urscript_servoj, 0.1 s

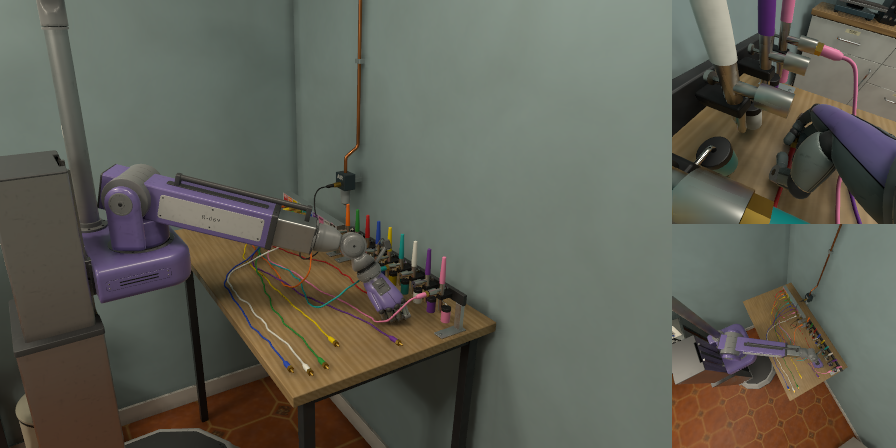R joints 32 75 80 -21 -44 82, 605 -373 0, 43 12 -90, -4 -99 -16, 0, tips 18 33 104, 19 62 104, 6 36 86, -8 31 78, -18 32 70. Torso joints 694. Base. Camera -190 -1332 742, 49 79 -36, 85 -53 0
servoj([0.5582, 1.3141, 0.080, -0.3692, -0.7674, 1.4262])
rq_move(254)
set_thumb([0.018, 0.033, 0.104])
set_index([0.019, 0.062, 0.104])
set_middle([0.006, 0.036, 0.086])
set_ring([-0.008, 0.031, 0.078])
set_little([-0.018, 0.032, 0.070])
set_torso([0.694])
set_base([0.000, 0.000, 0.0000])

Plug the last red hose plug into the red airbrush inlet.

servoj([0.5752, 1.3039, 0.063, -0.3621, -0.7507, 1.4114])
rq_move(253)
set_index([0.018, 0.062, 0.104])
set_middle([0.006, 0.036, 0.087])
set_little([-0.018, 0.032, 0.071])
set_base([0.000, 0.000, 0.0002])
